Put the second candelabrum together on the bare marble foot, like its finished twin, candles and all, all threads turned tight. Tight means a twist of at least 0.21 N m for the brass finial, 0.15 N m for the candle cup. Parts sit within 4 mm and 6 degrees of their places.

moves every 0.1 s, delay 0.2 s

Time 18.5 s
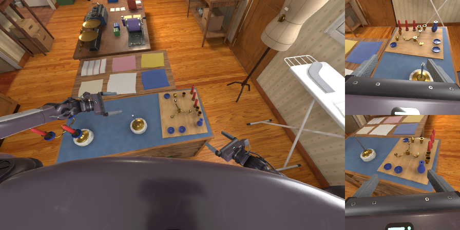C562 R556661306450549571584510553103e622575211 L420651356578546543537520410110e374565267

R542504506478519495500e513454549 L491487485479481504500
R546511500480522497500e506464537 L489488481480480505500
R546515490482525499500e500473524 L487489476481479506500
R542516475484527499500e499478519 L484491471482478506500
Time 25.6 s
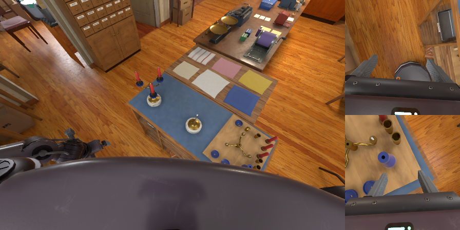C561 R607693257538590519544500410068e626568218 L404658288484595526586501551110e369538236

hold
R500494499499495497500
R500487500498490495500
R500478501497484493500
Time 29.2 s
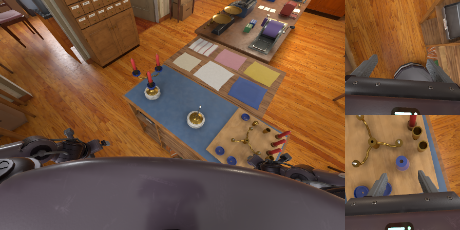C561 R606669273534590527562500422068e631544235 L404657288484595526586500551110e369538235

R507519505
R509525506
R510527507
R509525507
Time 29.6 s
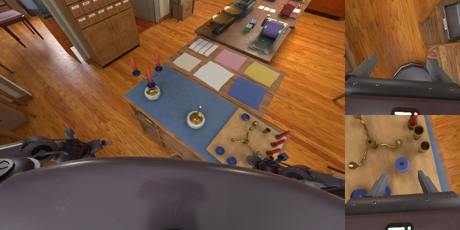C561 R608675275534590527562500422068e631549233 L404657288484595526586500551110e370538235

R508521506
R506516505501501500500
R505513504501501500474
R503508502
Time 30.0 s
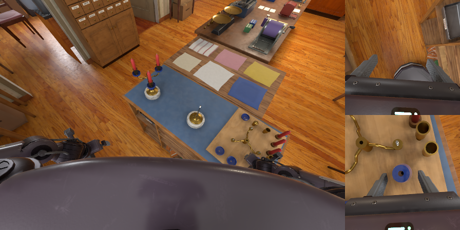C561 R611685278534590527562500422068e629560227 L404657288484595526586501551110e369538235

R501504500
hold
hold
hold
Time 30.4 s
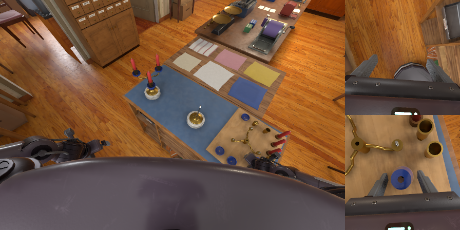C561 R612689279534590527562500421059e628565226 L404657288484595526586501551110e369538235

hold
hold
R500499499500500500494
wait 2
R499487501500499500500
R498474505
R494464517501496500500
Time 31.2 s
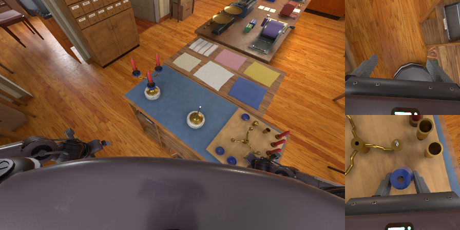C561 R613688279534590527562500421046e628565226 L404657288484595526586501551110e369538235

R489460531501492500500
R485460544502489499500
R485464551503487499500
R486467555503487499500
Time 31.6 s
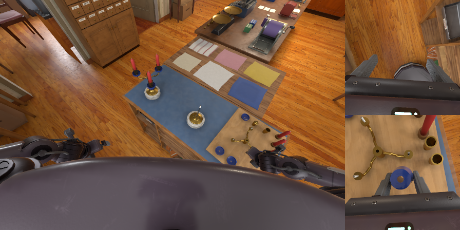C561 R610674287532590530567501426046e630553231 L404657288484595526586501551110e369538235

R487469557504487499500
R488470558505488498500
R487470557505489497500
R485468556504490497500
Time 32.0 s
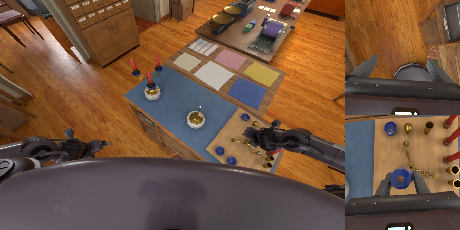C561 R604660311527588540580503441046e630559231 L404657288484595526586501551110e369538235

R484467556504490498500
R483467555504490498500
R483469555503490497500
R481473555502490498500
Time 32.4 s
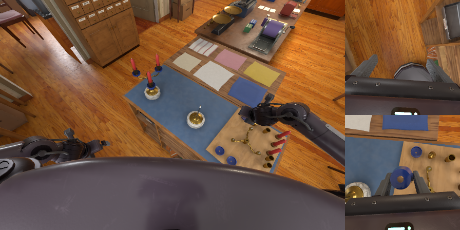C561 R598648333523584549588503453046e624578238 L404657288484595526586501551110e369538235

R479478554501490499500
R480490546499490499500
R482503536497490500500
R488511522498493501500
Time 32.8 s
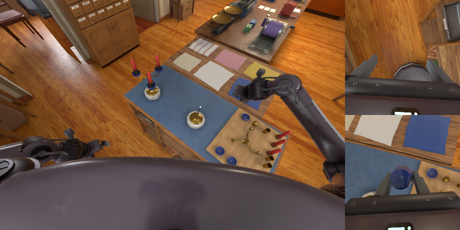C562 R589635361517582554595501469046e615589257 L404657288484595526586501551110e369538235

R494513510499497501500
R498508501499499500500
R501502498
hold
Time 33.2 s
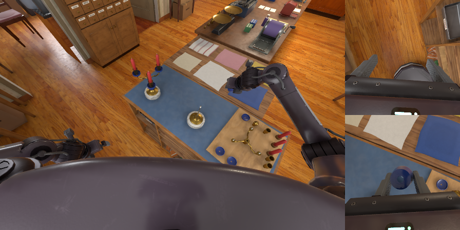C562 R584639372511584553598501479046e609591266 L404657288484595526586501551110e370537234

hold
R500499499
hold
hold
R500498499e506487504
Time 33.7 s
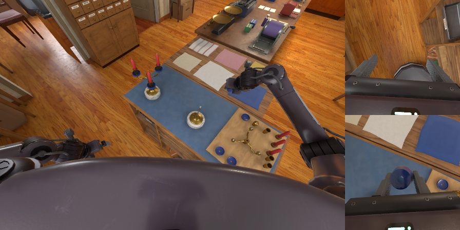C562 R584640372511585552598500479046e608591267 L404657288484595526586501551110e370538234

Re511478506
Re511477507
Re510478507
Re508478507
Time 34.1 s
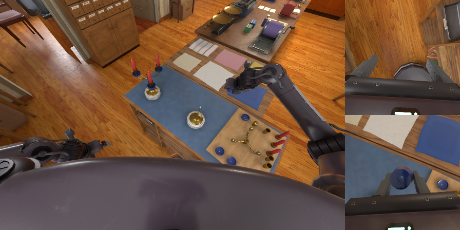C562 R583640373511585552598500479046e611586268 L404658288484595526586500551110e370538235

Re507478507
Re505480507
Re504481507
Re503480507
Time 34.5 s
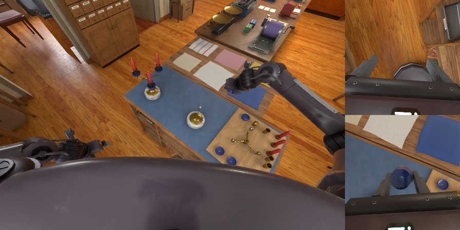C562 R583640372511585552598500480046e615576271 L404658288484595526586500551110e369538235

Re502479508
Re502480507
Re500483507
Re499481508
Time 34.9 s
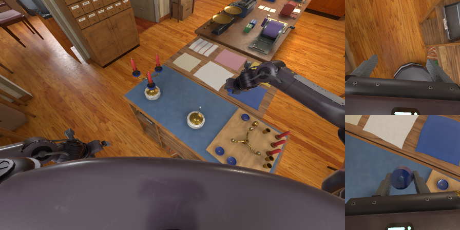C562 R583640372511585552598500479046e617567273 L404658288484595526586500551110e369538235

Re499480508
Re498480508
R500499499
hold
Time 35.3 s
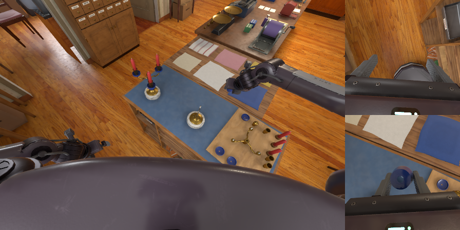C562 R584640372511585552598500479046e617559276 L404657288484595526586501551110e370538235

hold
hold
R495486495500497500500
R486474491499494500500
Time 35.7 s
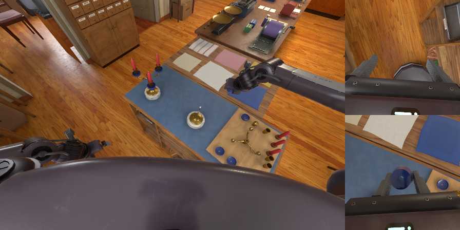C562 R583640372511585552598500479046e617556277 L404658288484595526586500551110e370538235

R470470483498492500500
R455473475497490499500e497488507
R445480470496489499500e492491513
R441490468496489500500e488497516
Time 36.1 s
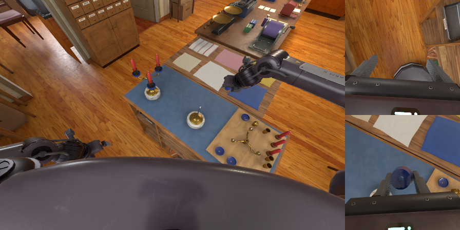C562 R574630367506586551599500489046e617553276 L404658288484595526586501551110e369538235

R442503467496488500500e486502518
R447513468497488500500e485504518
R460521474497491501500
R474526482496493501500
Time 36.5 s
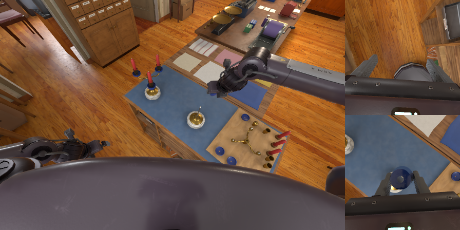C562 R549628354498588547600499507046e614551282 L404658288484595526586500551110e370538235

R488524491
R497517497
R501509498
hold
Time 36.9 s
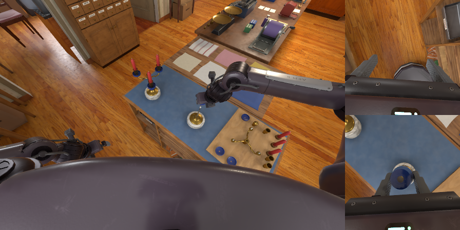C562 R539639348494590543599500515046e609555287 L404658288484595526586500551110e370538235

hold
hold
hold
hold
hold
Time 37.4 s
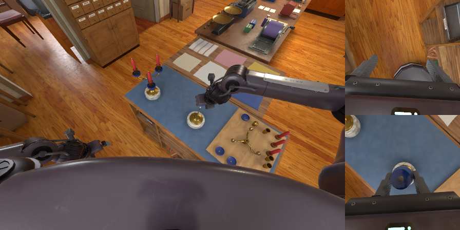C562 R539640348494590543599500515046e609557287 L404658288484595526586500551110e370538235

R502498499
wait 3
R501501499
R501503499
R501504498
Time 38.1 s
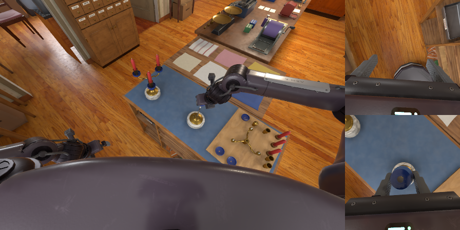C562 R539640348494590543599500515046e609557287 L404658288484595526586500551110e370538235

R501504498
R501504498
R500504499
R500504499
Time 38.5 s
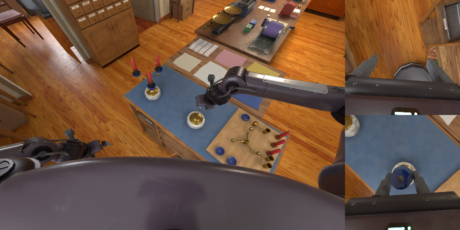C562 R539642348494590543599500515046e609558286 L404658288484595526586500551110e370538235

R501504499
R501504498
R501504498
R501504498
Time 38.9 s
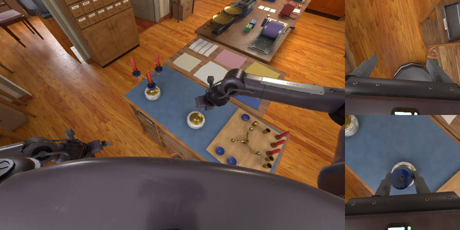C562 R539644348494590543599500515046e609559287 L404658288484595526586500551110e370538235

R501504499
R501504499
R501504499
R500503499
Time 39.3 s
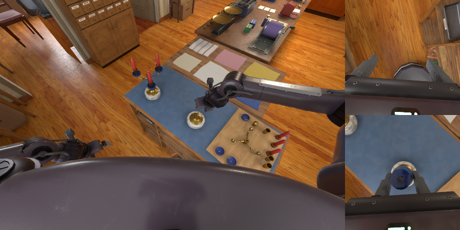C562 R539647348494590543599500515046e608560287 L404658288484595526586500551110e370538235

hold
hold
hold
R501508499
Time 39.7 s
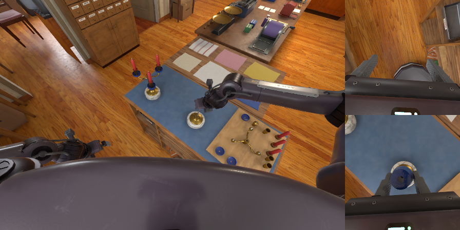C562 R539648348494590543599500515046e608560287 L404658288484595526586500551110e370538235

R501518499
R501524498
R501525498
R501525499
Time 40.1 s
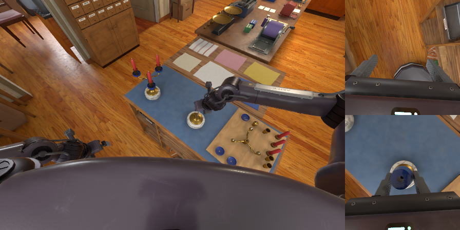C562 R539654348494590543599500515046e608562287 L404658288484595526586500551110e370538235

R501525499
R501526498e494509503
R501525499
R501519499
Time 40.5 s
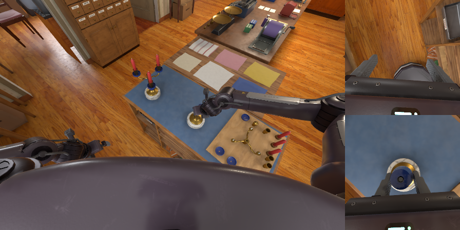C562 R539666348494590543599500515046e606568287 L404658288484595526586500551110e370538235

R501514498
R501510499
R501508499500500500520
R501504499
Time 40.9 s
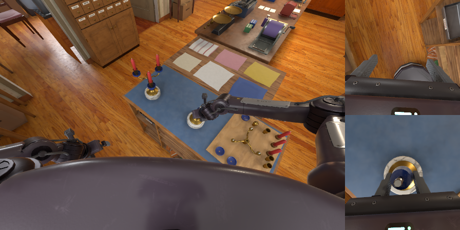C562 R539674347494590543599500515046e603571288 L404658288484595526586500551110e370538235

hold
hold
hold
hold
